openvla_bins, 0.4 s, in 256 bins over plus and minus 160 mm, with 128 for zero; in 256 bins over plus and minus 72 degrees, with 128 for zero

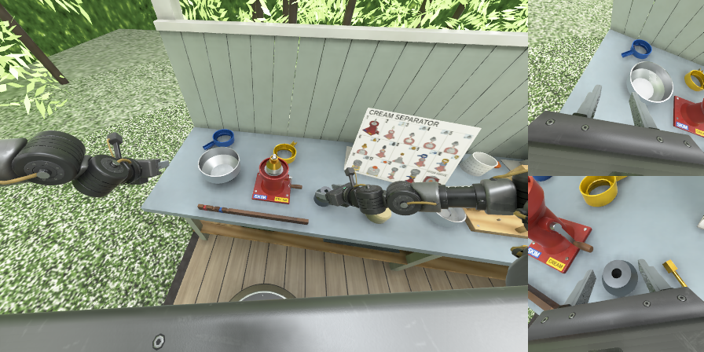R 262 61 738, -31 -5 95, 90 -34 27, 76. L -363 -42 596, -1 -20 98, 100 -1 1, 50. Base. Camera 1450, 0 -62 -78

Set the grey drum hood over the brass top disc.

128 128 128 128 128 128 84 128 128 128 128 128 128 117 128 128 128
